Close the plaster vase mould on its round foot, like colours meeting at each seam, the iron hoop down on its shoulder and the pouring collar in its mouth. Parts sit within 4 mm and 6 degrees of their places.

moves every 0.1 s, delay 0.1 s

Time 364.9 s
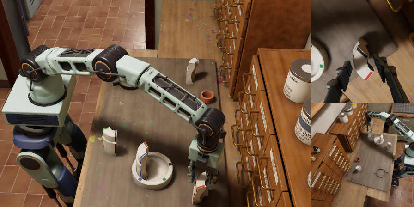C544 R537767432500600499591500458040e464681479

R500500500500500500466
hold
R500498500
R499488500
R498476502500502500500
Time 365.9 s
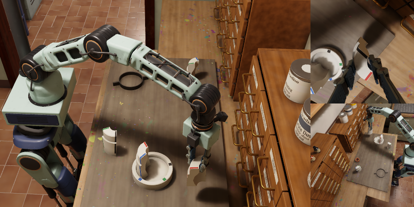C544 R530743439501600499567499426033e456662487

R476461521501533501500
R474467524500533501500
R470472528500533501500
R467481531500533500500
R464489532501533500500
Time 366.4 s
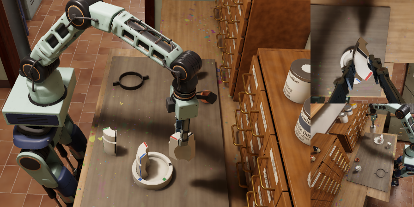C544 R515727453501600499511499401033e442643502

R463496533501530501500
R464502533501526501500
R472509526501517501500
R481513517501507501500
R491509507
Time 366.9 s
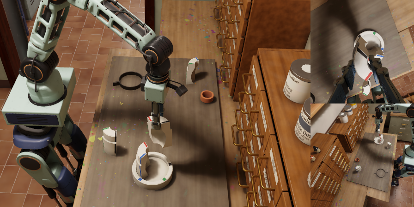C544 R498730467501600500473500404033e428633512

R497503502500500501500
hold
hold
R500511500
R499523499e509504501
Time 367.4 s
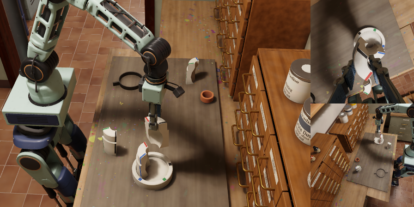C544 R498733468500600500473500404033e428633512

R499532499
R500535499
R499538499
R499537499
R499530500
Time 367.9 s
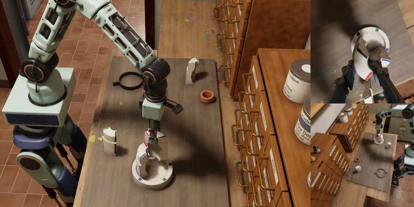C544 R498752467500600500473500404033e436637510

R499523500
R500514500
R500510501
R500508501
R500507500
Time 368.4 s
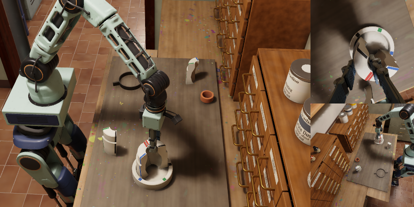C544 R498761467500600500473500404033e440640509

R500504500
hold
R500503501500500500500
hold
hold
R500500500
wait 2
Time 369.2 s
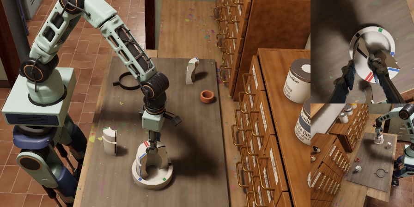C544 R498762467500600500473500404033e440640508

hold
R500499500
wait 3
R500499500500500500514
R500500500
hold
hold
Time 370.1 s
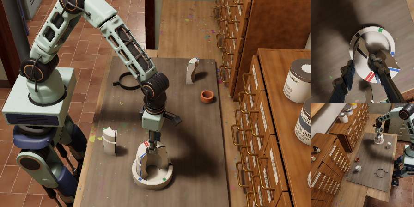C544 R498762467500600500473500404047e440640508

hold
R500492500
R500480501500500500524
R504475513500502500500
R511478531500506500500
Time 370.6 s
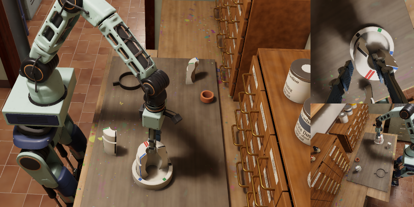C544 R498758467500600500473500404048e438639509

R516487544500512500500
R517495550500519500500
R517501550500524500500
R518503551500526500500
R519503551500527500500
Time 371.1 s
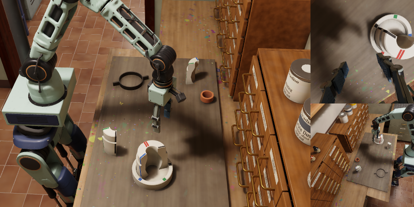C544 R506752492501600500444500417071e437637522

R518503551500527500500
R518503551501527500500
R518503551501527500500
R517503550500527500500
R518503551500527499500
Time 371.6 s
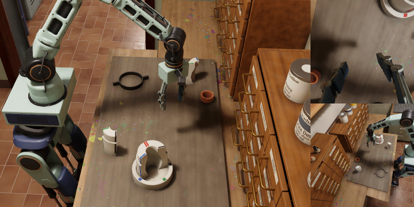C544 R515753517500600500413500451071e441640532

R518503550500527499500
R518503550500527499500
R518503550500526499500
R517503550501526500500
R518503551501527500500
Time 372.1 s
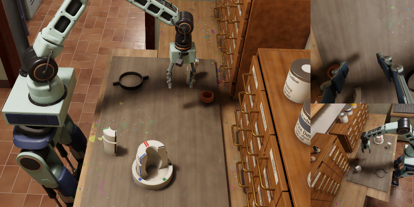C544 R526755548500600499400500504071e447649550

R518503550500527499500
R518503551500526499500
R518503551500526499500
R518503551501524499500
R518503551501519499500
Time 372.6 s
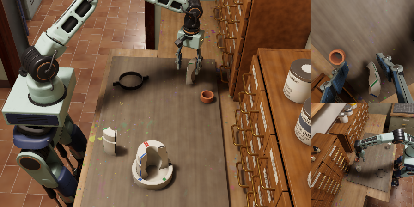C544 R535756575500600499414500551071e453663564

R516503544500512499500
R513503536
R508501521501501500500
R503500508
hold
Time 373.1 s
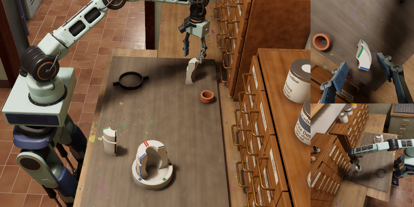C544 R542757594500600499423500563071e459675569

hold
R500502500500500500486
R500512500
R499522501
R499524501500499499500
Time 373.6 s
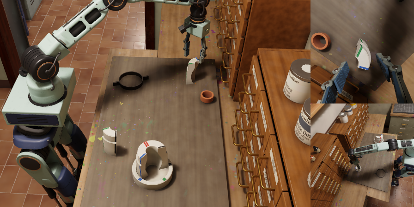C544 R541761594500600499423500563058e459676570

R500518501501499499460
R500509500501500500460
R500504499500500500460
R500500500500500500460
hold
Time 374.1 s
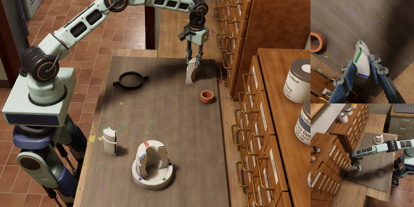C544 R541767594500600500422500563033e459677570

hold
R500498500
R499490498
R498479493500499500500
R493473478500496500500
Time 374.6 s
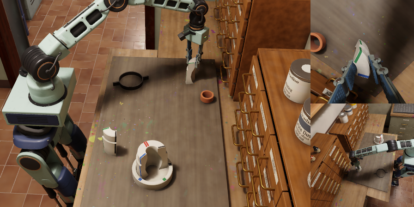C544 R541765594500600500422500563033e458675570

R488474463500493500500e484467489
R484478454500487500500
R483483452499482501500
R483485450499479501500
R483486451500477501500
